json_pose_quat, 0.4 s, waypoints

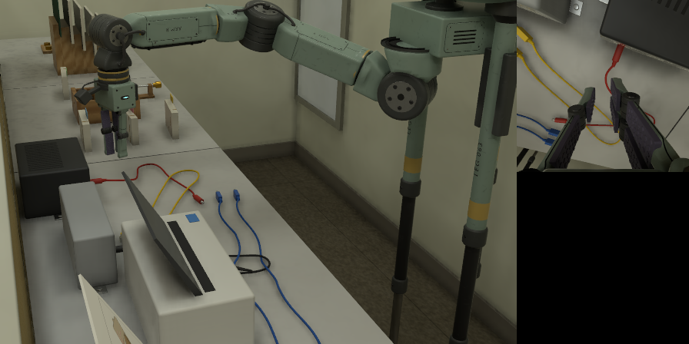R 840 -142 127, 1 0 -100, 33 -94 0, 20. Base. Camera 1047 1262 666, -32 -86 -39, -94 35 1
{"arm": {"position": [0.840, -0.142, 0.127], "rotation": [0.000, -0.986, -0.167, -0.004], "gripper": 0.020}, "base": [0.000, 0.000, 0.000]}

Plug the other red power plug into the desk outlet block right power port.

{"arm": {"position": [0.787, -0.126, 0.117], "rotation": [0.001, -0.927, -0.376, -0.002]}}
